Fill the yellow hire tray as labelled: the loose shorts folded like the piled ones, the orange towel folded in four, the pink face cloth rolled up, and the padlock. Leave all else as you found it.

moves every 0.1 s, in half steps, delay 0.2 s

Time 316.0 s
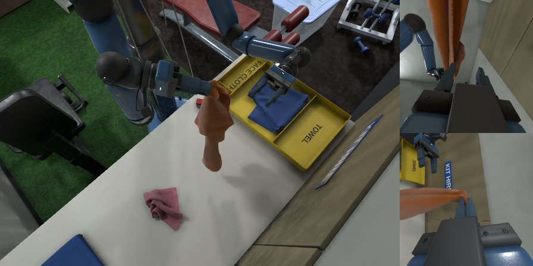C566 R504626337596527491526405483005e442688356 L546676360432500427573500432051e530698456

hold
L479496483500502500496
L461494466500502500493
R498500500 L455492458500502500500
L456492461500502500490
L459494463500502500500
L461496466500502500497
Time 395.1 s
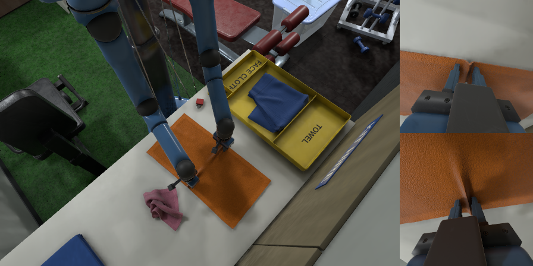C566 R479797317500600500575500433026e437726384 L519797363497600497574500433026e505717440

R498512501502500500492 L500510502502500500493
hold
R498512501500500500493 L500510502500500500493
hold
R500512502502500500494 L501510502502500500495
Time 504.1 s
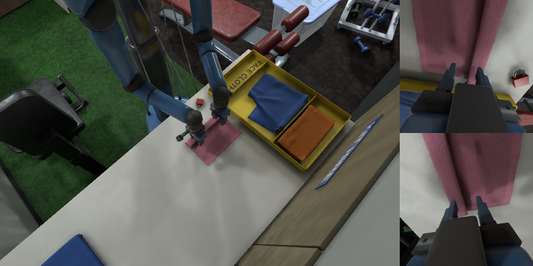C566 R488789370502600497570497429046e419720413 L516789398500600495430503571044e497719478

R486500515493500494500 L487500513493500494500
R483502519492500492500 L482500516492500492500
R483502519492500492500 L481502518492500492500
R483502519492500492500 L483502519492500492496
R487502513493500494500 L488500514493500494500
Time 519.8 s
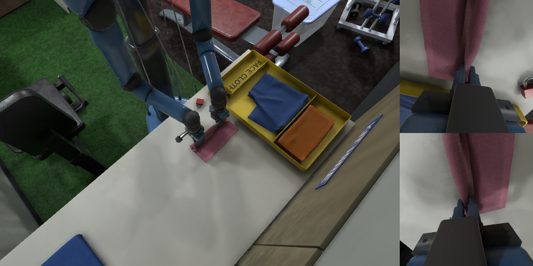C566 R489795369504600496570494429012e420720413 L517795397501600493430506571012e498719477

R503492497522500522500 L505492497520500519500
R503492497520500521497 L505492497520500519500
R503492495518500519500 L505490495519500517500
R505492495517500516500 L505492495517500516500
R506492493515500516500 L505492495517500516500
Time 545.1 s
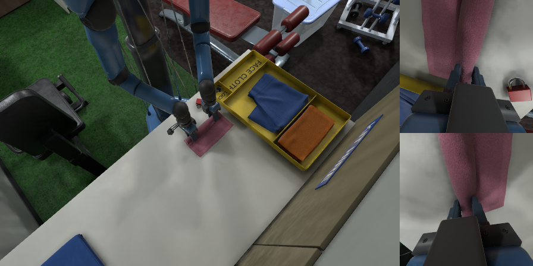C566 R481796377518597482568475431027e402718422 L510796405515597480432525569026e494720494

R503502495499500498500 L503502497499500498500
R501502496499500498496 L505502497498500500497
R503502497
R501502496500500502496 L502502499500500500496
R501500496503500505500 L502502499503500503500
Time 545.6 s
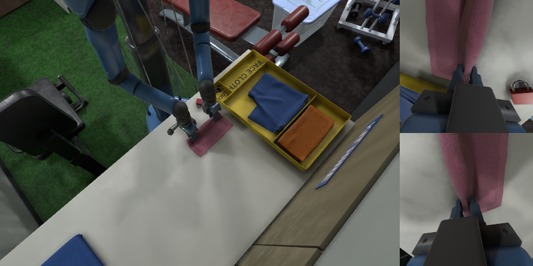C566 R482796376519596481568473432021e402718422 L510796404516596478432527568021e494720494

R500500498508500508495 L502500499509500506496
R503498497514500512500 L502498499514500512500
R501498496517500516497 L502496499517500516496
R501496496518500519500 L504494499518500519500
R503494497518500521497 L504494499520500519496
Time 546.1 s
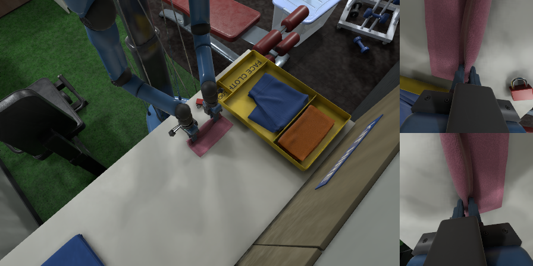C566 R482796375511599489569484430013e408719419 L511795404509599486430516570013e495720489

R503492497520500521500 L503492497520500519500
R503492497520500519500 L503492497520500519500
R503490497520500519500 L505492497520500519500
R503490497520500519497 L505490497520500519497
R505490495518500519500 L505490495518500519500
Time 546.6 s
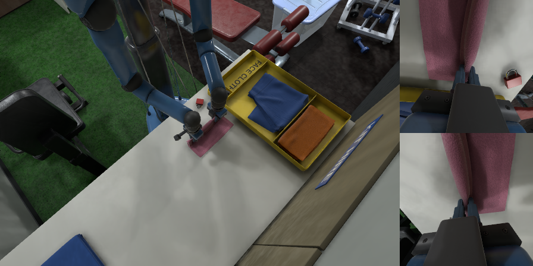C566 R483794374493599507570510429012e421720412 L512794403490599505430490571012e498719476

R506492493517500516500 L505492495517500516500
R506492493515500516500 L506492493515500514500
R506492493515500516500 L506492493515500514500
R508494494513500513500 L506494493515500514500
R508496494512500511500 L508498494514500512500
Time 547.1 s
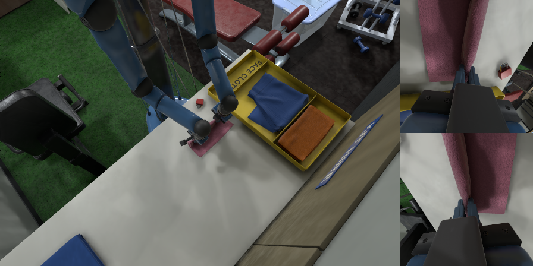C566 R485791373478595522567532433011e433718403 L513791401475595520433469567012e503716463

R506498493512500511500 L508498494512500511500
R506500493512500511500 L506498493510500511500
R505500495510500511500 L505498495510500511500
R505498495510500511500 L505500495510500511500
R505498495510500511500 L505500495510500509500
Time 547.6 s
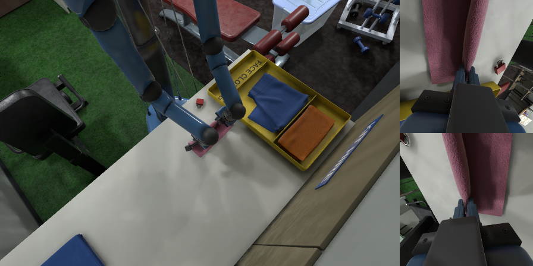C566 R486791371468589533563546437011e443715396 L515791399465589530437454563012e509711452

R505498495508500508500 L505498495508500508500
R503500497
hold
hold
hold
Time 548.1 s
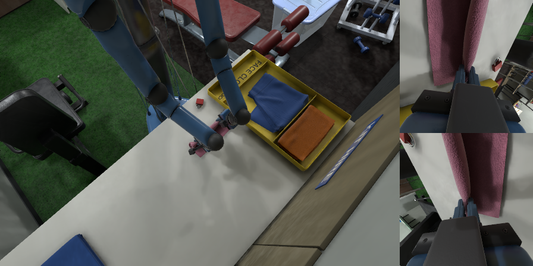C566 R488791370463585537560553440011e449712392 L516791398460585535440447560012e513706445

hold
R498502501501500502500 L498504501502500500500
R495506505503500503500 L495506505503500503500
R495506505503500503500 L495506505
R495504505 L497504505501500502500
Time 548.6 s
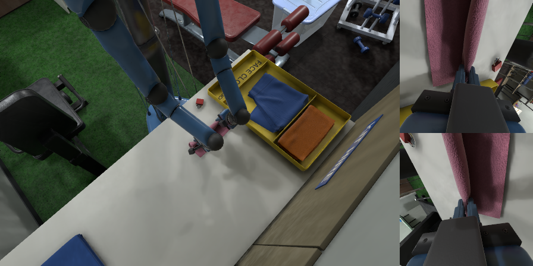C566 R487792371462584538559554440011e449712391 L515792399459584536441446560012e513706444

R495504505501500502500 L495504505
R497504505501500502505 L495502505502500500504
L497502503
R498500501502500500511 L500502502502500500510
hold
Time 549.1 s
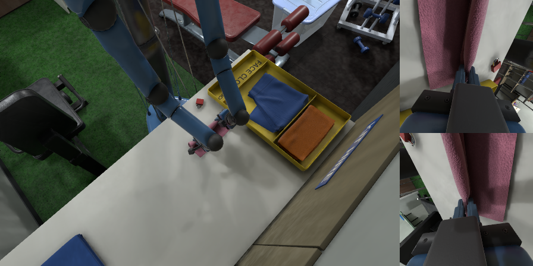C566 R486793372461583539558556441011e450712391 L514793400459583537441445559012e513705444

R500500500
hold
L500498500
hold
hold
hold
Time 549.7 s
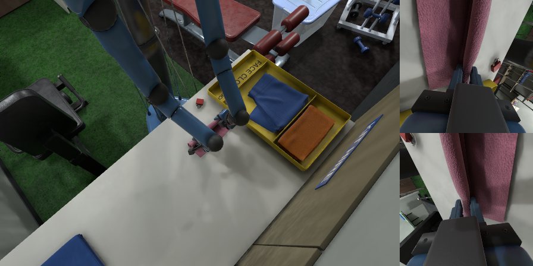C566 R486793372461583540558556441022e450711391 L515793400458583537441444559022e513705443

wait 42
R500498500498500500505 L500500500500500500505
R500498498 L502498499498500500500
R503498497497500497510 L503498497497500497510
R505496495495500495500 L505498495495500495500
R508496494493500494506 L506496493493500494512
R508496492492500492500 L508496492492500492500
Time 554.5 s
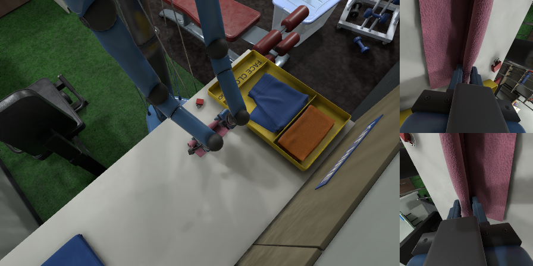C566 R486792371462585538559553440032e448712392 L515792399460585535440447560032e512706445

R508496492492500492505 L508496492492500492505
R508498492492500492500 L508498492490500491500
R509498490490500489506 L511498490490500489506
R511498488489500487500 L511498490489500487500
R511498488487500487505 L511498488487500487505
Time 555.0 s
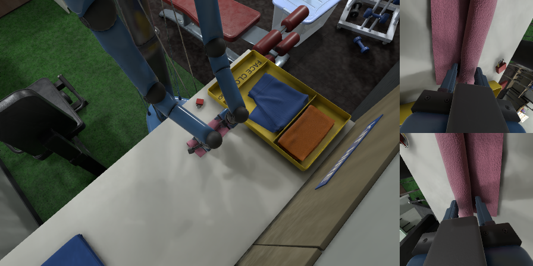C566 R489792368470590531564543436049e445714395 L518792397467590528436457564048e510709450

R511500488485500486500 L511500488487500487500
R513500489485500486500 L513498489487500487500
R511498490487500487500 L511498488485500486500
R511498490487500487503 L511500490485500486503
R509498490487500487500 L509500490487500487500
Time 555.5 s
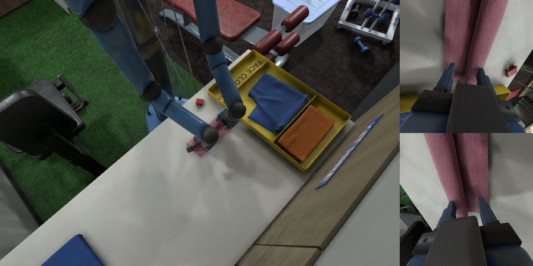C566 R492791365482597518568526431054e439716399 L521791394480597516432474569053e507713457

R509498490487500487500 L508498492487500487500
R508498494487500487500 L508496492487500487500
R508496494487500487500 L506498493488500489500
R506496493486500488500 L506496493486500488500
R505498495488500489500 L505496495486500488500
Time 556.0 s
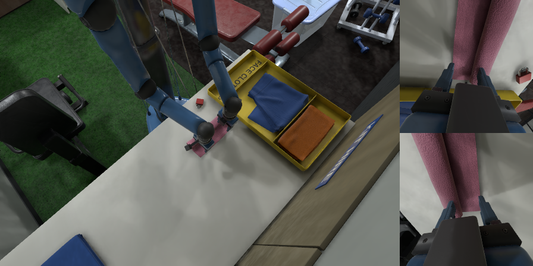C566 R494791363493600507570510429057e433718404 L523791391491599505430490571056e503716463

R505498497494500492500 L504498499494500492500
hold
L500500498
hold
R498498501498500500500 L500498500
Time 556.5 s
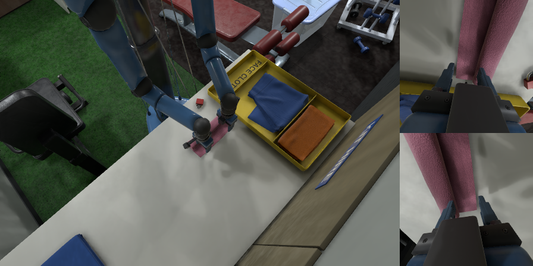C566 R496790362500600500570500429057e430719406 L524790391498600498429500571056e502717467

R497492503497500497500 L497490503497500497500
R495484505495500495495 L495484505493500494495
R492482506493500494500 L492484508493500494500
R489486510493500494492 L491486510494500492492
R487490513492500492500 L486490515494500492500
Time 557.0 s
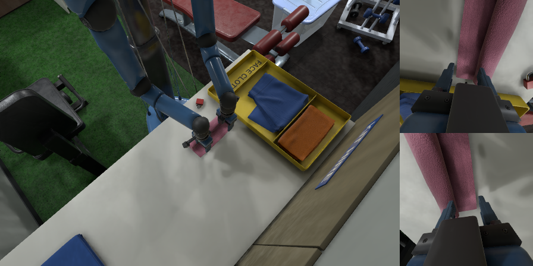C566 R495788362503600497570496429057e426720408 L524788391500600495429504571056e500718470

R481494518492500492497 L481492518492500492500
R475494525490500489500 L476494523490500489500
R472494530490500489500 L471496528488500489500
R472496530490500489500 L472496530490500491500
R475500527490500491500 L475498527492500492497
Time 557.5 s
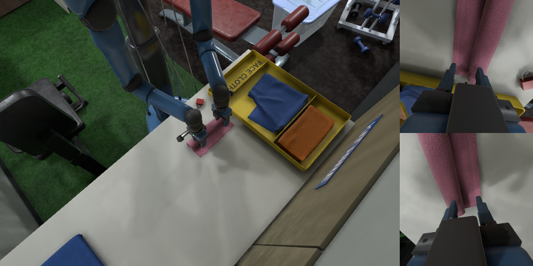C566 R489786368512599488569483430046e414720416 L518786397510598486430517570048e496720483

R478508522492500492500 L479506520492502492497
R484514517494500492500 L484516517493502494500
R492518508 L491520510495500497500
R498522501499500498500 L497522503
R500524500498500500500 L500524498499500498500
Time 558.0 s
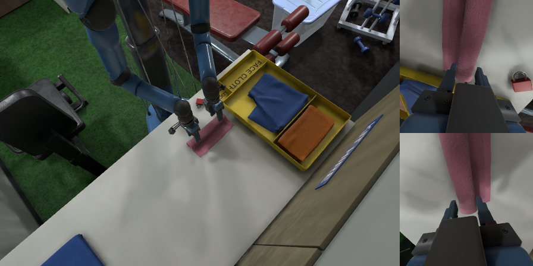C566 R484788374519596481568474431046e403718421 L513788402516596479432526569045e494720493

R500526500 L500526498
R500528500 L500528500
R500530500 L500528500
R500518500 L500518500
hold
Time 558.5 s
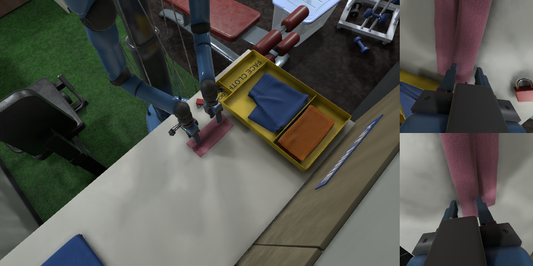C566 R484796374519596481568473431046e404719421 L513796402517596478432527569045e494720492

L500506500500500500503
R500504500500500500503 L500506500500500500503
R500504500500500500503 L500506500500500500503
R500504500500500500503 L500506500500500500503
hold
